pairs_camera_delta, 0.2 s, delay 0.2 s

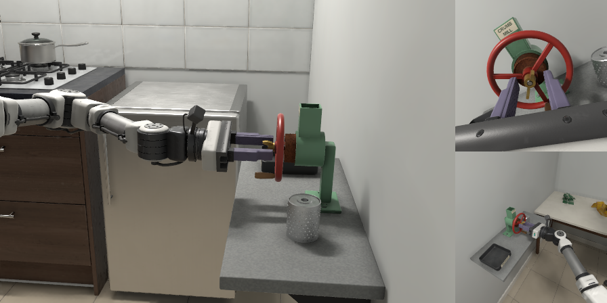R 76 -8 958, 100 5 -9, -10 58 -81, 38. Base. Camera 421, 1 -94 -33

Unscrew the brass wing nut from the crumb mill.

position x=-1 y=-2 z=+2 rotation rx=+0.1 ry=+0.0 rz=-0.1 grip=+6 | base forward=+0 left=+0 turn_left=+0.0
